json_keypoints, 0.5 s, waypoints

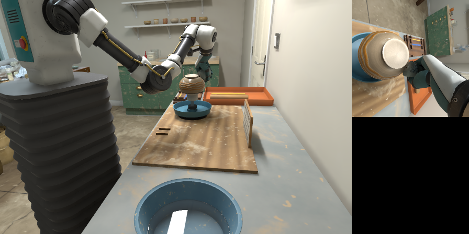R 548 -350 186, 26 -31 -92, 38 90 -20, 0, tips 16 47 120, 23 59 125, 4 57 124, -12 53 121, -27 55 109. Base. Camera -406 -890 412, 73 58 -36, 60 -80 -5
{"arm": {"points": [516.9, -313.0, 295.6, 543.9, -359.0, 187.6, 551.5, -340.9, 183.7], "thumb": [15.6, 47.5, 120.5], "index": [22.5, 58.7, 125.4], "middle": [4.4, 56.6, 124.5], "ring": [-12.0, 52.6, 121.3], "little": [-27.1, 54.7, 109.2]}, "base": [0.0, 0.0, 0.000]}

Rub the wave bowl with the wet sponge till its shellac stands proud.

{"arm": {"points": [514.3, -278.5, 298.9, 553.8, -317.5, 192.1, 557.2, -298.2, 188.1], "thumb": [18.4, 65.7, 111.2], "index": [20.3, 41.5, 118.4], "middle": [4.8, 49.3, 121.1], "ring": [-12.0, 52.5, 121.3]}, "base": [0.0, 0.1, 0.000]}
